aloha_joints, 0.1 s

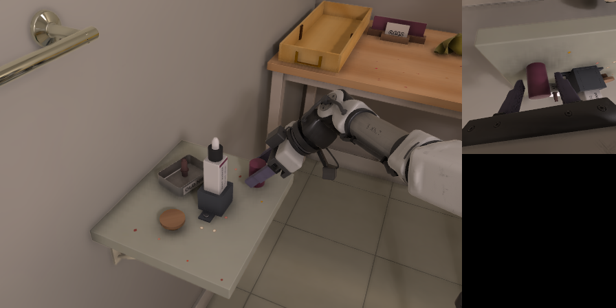R joints 4 90 106 107 136 60 102, 596 -508 30, 42 -50 -76, 76 65 -1, 56. Torso joints 626. Camera 1015 13 571, -45 -66 -60, -83 55 2
[0.074, 1.570, 1.845, 1.859, 2.369, 1.048, 1.772, 0.51, 0.626]

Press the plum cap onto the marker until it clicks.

[0.074, 1.569, 1.845, 1.857, 2.370, 1.047, 1.772, 0.15, 0.626]
